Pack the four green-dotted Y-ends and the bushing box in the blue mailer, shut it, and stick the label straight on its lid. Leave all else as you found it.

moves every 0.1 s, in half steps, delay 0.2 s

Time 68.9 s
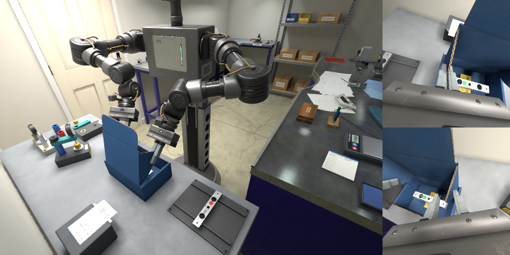C534 R426611395489563423401494509033e379539465 L463616366458565436416499554002e550553388

R505510513490478508500 L504514509487502510500e547550522
R506510510492480507500 L501512508488504509500e537548522
R506510510492482507500 L505512507488504509500e528548521
R504512511492482507500 L505512507487504510500e509550518
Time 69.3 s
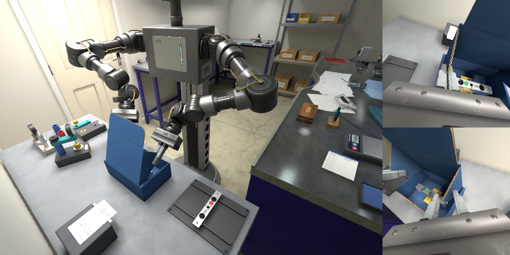C534 R427614398499556417401487492033e371541471 L464619368453553429416498554002e561563392

R503512512492480507500 L506514504485504510500e498554518
R503512512492480507500e477514518 L506514504485502510500e492556518
R502514510492480507500e476526520 L506514504485502510500e493536509
R504514509492482507500e479530519 L506512504484502508500e491546516
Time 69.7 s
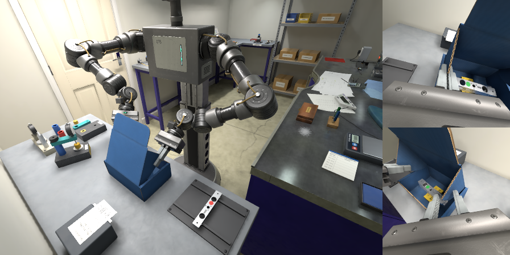C534 R427616400506553415403482482033e367542473 L465621368449544426417498556002e563573396

R502508506493488505500 L503508503490502506500e495534515
hold
R502500499498498501500
hold
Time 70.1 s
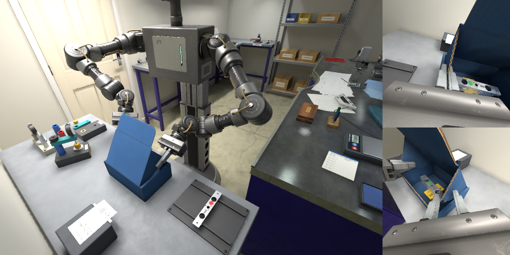C534 R427618402513549414407476472033e363547477 L466624369446533423418498557002e561583400

hold
R498484522e476510522
R493462542502498499531e462494534
R483440539506492500500
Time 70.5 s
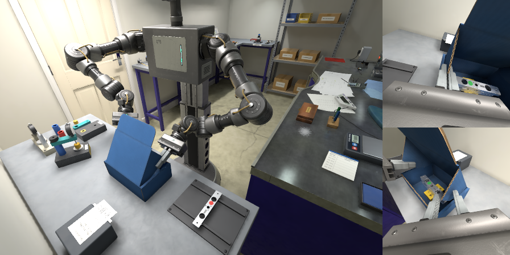C534 R428618402514548413407475472033e363547477 L466624369446533423418498557002e562583399

R477428518515484500500
R470426484524478501500
R467434459529474502500
R465438445530472501500
